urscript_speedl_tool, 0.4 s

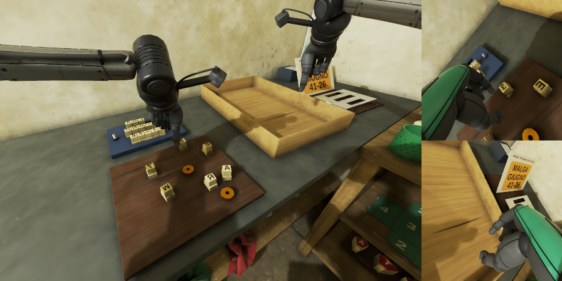R 286 165 518, 2 100 -1, 44 0 90, 20, tips 16 22 124, 15 71 126, 7 43 74, -10 41 66, -22 39 60. L -97 245 357, -1 100 1, 26 1 -97, 19, tips 15 -23 124, 15 -71 126, 6 -43 74, -10 -41 66, -21 -39 59. Base. Head 3 14. Camera 327, -1 59 81, 100 2 0

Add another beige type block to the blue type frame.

speedl(in_tool([0.000, 0.000, 0.000, 0.00, 0.00, 0.00]), a=5) # right
rq_move(201) # right
set_thumb([0.000, 0.000, 0.000]) # right
set_index([0.000, 0.000, 0.000]) # right
set_middle([0.000, 0.000, 0.000]) # right
set_ring([0.000, 0.000, 0.000]) # right
set_little([0.000, 0.000, 0.000]) # right
speedl(in_tool([0.167, 0.161, 0.004, -0.01, 0.02, 0.31]), a=5) # left
rq_move(204) # left
set_thumb([0.000, 0.000, 0.000]) # left
set_index([0.000, 0.000, 0.000]) # left
set_middle([0.000, 0.000, 0.000]) # left
set_ring([0.000, 0.000, 0.000]) # left
set_little([0.000, 0.000, 0.000]) # left
set_base([0.000, 0.000, 0.000])
set_head([0.00, 0.00])
